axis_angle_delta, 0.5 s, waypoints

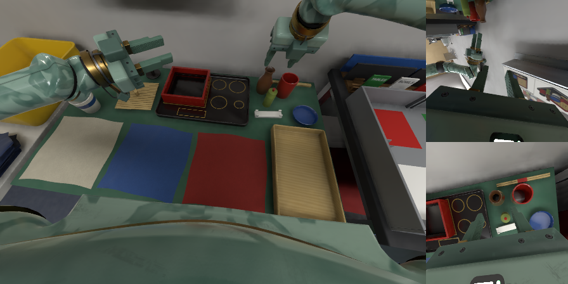R 596 -152 161, 38 1 -92, 0 -100 -1, 59. L 500 155 235, 59 -81 -2, 77 55 31, 38. Base. Head 6 64. Camera 177 6 439, 43 4 -90, 10 -100 0

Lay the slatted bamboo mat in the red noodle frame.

right position: 0.0 0.0 0.0
left position: -4.7 0.2 -4.5; rotation: 0.70 -0.52 -0.50 59.3
base: 0.0 0.0 0.0
head: 0.0 -0.1
